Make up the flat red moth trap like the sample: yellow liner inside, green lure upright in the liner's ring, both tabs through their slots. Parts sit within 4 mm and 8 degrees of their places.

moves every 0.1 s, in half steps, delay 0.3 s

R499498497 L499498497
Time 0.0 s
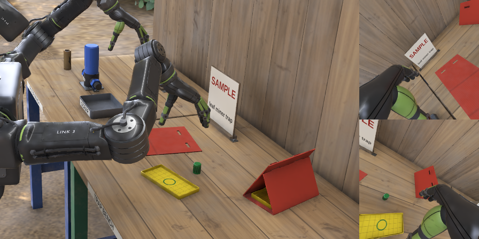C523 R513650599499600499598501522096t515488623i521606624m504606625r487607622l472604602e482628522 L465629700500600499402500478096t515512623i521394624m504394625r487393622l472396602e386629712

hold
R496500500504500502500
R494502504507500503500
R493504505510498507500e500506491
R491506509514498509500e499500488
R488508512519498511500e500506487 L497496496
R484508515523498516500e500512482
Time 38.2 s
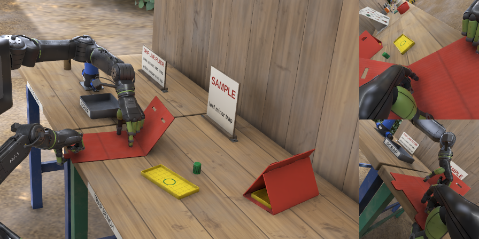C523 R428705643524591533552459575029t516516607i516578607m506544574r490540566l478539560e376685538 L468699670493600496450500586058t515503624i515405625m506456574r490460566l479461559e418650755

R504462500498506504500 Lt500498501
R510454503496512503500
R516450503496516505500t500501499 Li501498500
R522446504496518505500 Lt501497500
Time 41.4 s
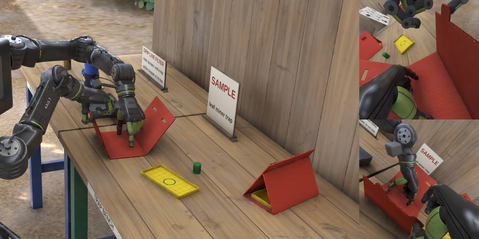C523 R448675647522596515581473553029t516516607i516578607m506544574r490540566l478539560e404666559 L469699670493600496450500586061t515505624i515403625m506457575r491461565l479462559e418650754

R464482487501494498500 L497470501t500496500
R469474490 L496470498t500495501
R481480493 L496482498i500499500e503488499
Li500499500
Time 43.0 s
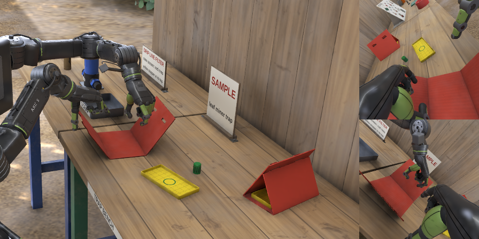C523 R446666627518597515576477561069t515490624i515604624m506544574r490540566l478539560e396661543 L479679662495600496432499573030t516484607i516421610m506457575r491460566l479461560e426645747

R535470432495500506500 L540436464501474498500t500503499i500497498m500500501r500500501l500500501e532462442
R529474445496500505500 L530448470502478496500e523464453
R521480461496500503500 L521462479502484496500
R508492479 L510482489i500499500
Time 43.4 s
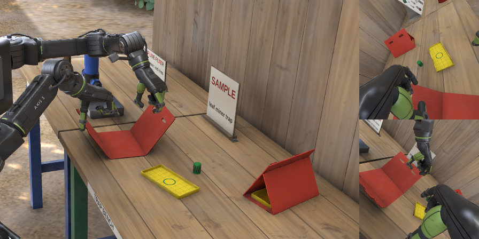C523 R455660613513599511577483561070t515489623i515604624m506544574r490540566l478539560e394655538 L488665654495600497418498557023t516479607i516426609m506457573r490460564l478461558e434639735

R501492494500502500500 L504486497500498500500
hold
L497498501
hold
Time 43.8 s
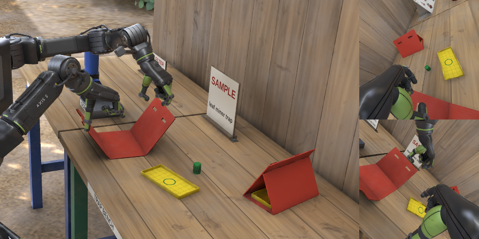C523 R459656605511599509578486561070t515489623i515604624m506544574r490540566l478539560e394652537 L493658650497600497413499549029t516483607i516423607m506457574r490460566l478461560e438633728

hold
hold
L498500499
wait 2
L497498501
hold
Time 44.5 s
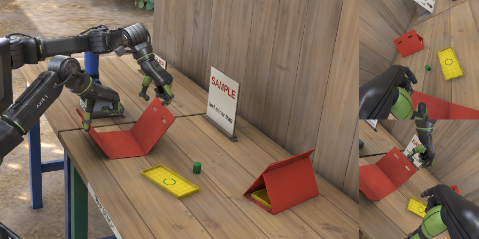C523 R459656605511599509578486561070t515489623i515604624m506544574r490540566l478539560e394652537 L493658650497600497413499549029t516483607i516423607m506457574r490460566l478461560e438633727

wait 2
B503498502
B511490507
R501500498 B522479514
B532470519
B538465522
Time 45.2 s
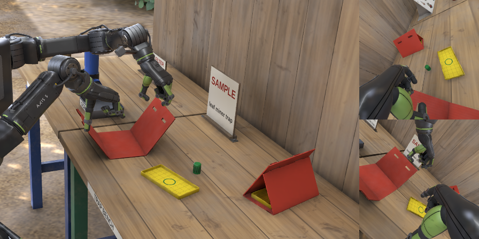C523 R459656606511599509578486561070t515489623i515604624m506544574r490540566l478539560e394652537 L493659650497600497413499549029t516483607i516423607m506457574r490460566l478461560e438633727

B538466522
B531472519
B520482512
B508493505
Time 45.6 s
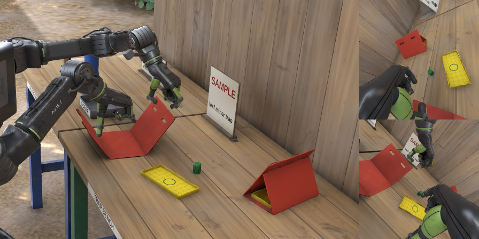C523 R470657597510599510575486565070t515489623i515604624m506544574r490540566l478539560e408652525 L501659643497600497410499544029t516483607i516423607m506457574r490460566l478461560e443633718

hold
hold
hold
hold
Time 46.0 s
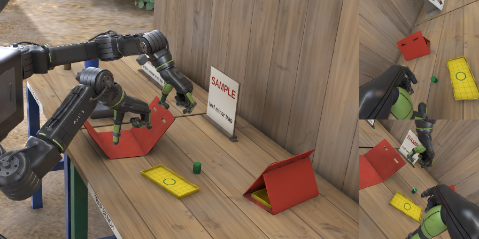C523 R480657591509599511572486568070t515489623i515604624m506544574r490540566l478539560e421652517 L509659638497600497409498541029t516483607i516423607m506457574r490460566l478461560e446633712

hold
hold
hold
hold
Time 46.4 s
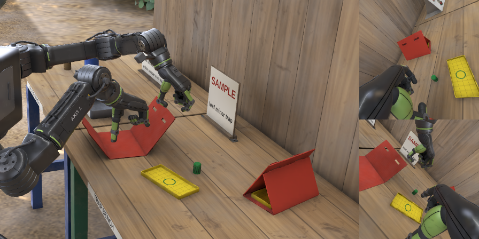C523 R479656592510599510572486568070t515489623i515604624m506544574r490540566l478539560e420652518 L508659640497600497409499541029t516483607i516423607m506457574r490460566l478461560e446633712

hold
hold
hold
hold
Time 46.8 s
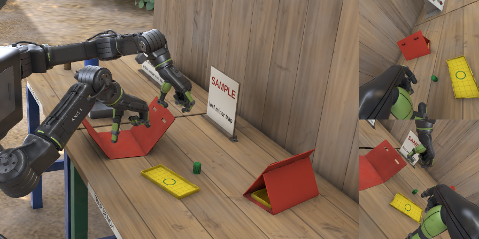C523 R479657592510599510572486568070t515489623i515604624m506544574r490540566l478539560e420652517 L508659639497600497409499541029t516483607i516423607m506457574r490460566l478461560e446633712

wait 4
R508500484499500502500 L509514491500494500500
R520504468496500503500 L522530482501486498500
R533508449496500505500 L538550472503476499500
R540508439495500506500 L549564464503470499500
R546508433493502505500 L553570459504466497500
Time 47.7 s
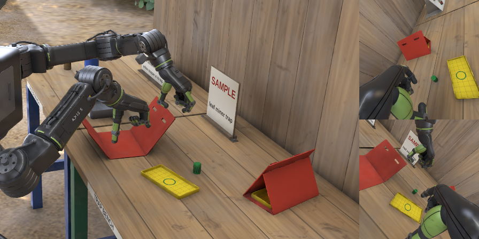C523 R480657591509599510572487568070t515489623i515604624m506544574r490540566l478539560e420652517 L509660639497600497408499539029t516483607i516423607m506457574r490460566l478461560e447634711

R545508435493500505500 L553572459504466497500
R544508437493500505500 L549572464502468496500
R540508439493500505500 L542572469502472496500e514526434
R533506449494502504500 L527562482502482496500e509518453
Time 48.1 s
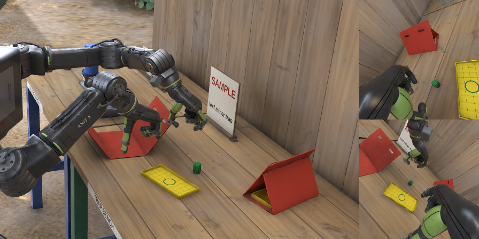C523 R487659580505600506573492568070t515489623i515604624m506544574r490540566l478539560e420651516 L518671633498600498403498523029t516483607i516423607m506457574r490460566l478461560e452638699

R524502465496502503500 L510544494501492498500e505518476
R510500483 L500522500501496498500
R502498496 L497506501
hold
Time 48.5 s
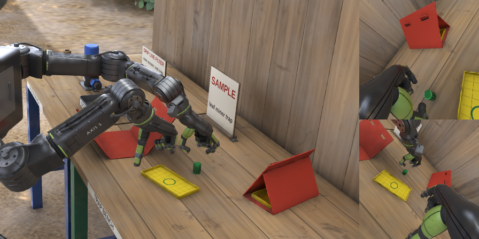C523 R497661567501600501573498568070t515489623i515604624m506544574r490540566l478539560e421648518 L528687626499600500400499501029t516483607i516423607m506457574r490460566l478461560e456643686

hold
hold
hold
L499496502
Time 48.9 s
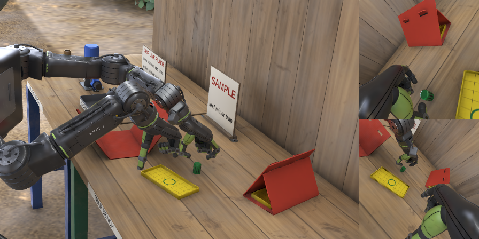C523 R499662563500600500574500568070t515489623i515604624m506544574r490540566l478539560e422647518 L529692625500600500400500498029t516483607i516423607m506457574r490460566l478461560e456645685

R498496504 L498496504
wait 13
L500500500t500499500i500501500
L500508500t500498500i500502500
L497520501t500495499i500505499m500500498r500500498l501500498
L497526501t500499500i500501500m500499500r500500501l501500500
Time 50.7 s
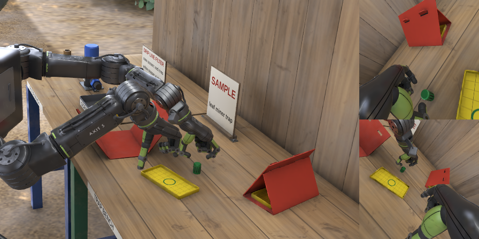C523 R499661563500600500574500568070t515489623i515604624m506544574r490540566l478539560e422647519 L529692626500600500400500498029t516483607i516423607m506457574r490460566l478461560e456645686

L499526502t500501500m500500501r500500501
L497524501499502502500m500500501l500500501
L497520501
L497510501498500499500
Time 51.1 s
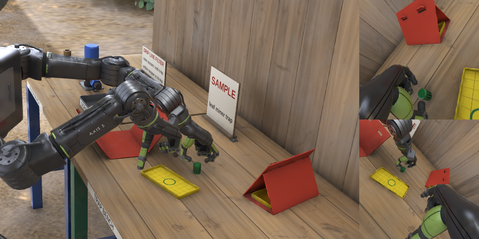C523 R499661563500600500574500568070t515489623i515604624m506544574r490540566l478539560e422647519 L529696625500600500400500498024t516480606i516426607m506456573r490460565l479461559e456647685

L498502499
hold
hold
hold
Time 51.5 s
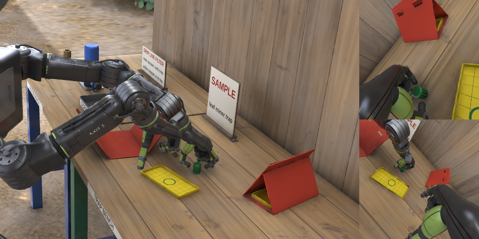C523 R500661563500600500574500568070t515489623i515604624m506544574r490540566l478539560e422647519 L529700625499600500400499499026t516482606i516425607m506456574r490460566l479461560e455649685

hold
Lt501495500i501505500
hold
Li501505500
Li500505500
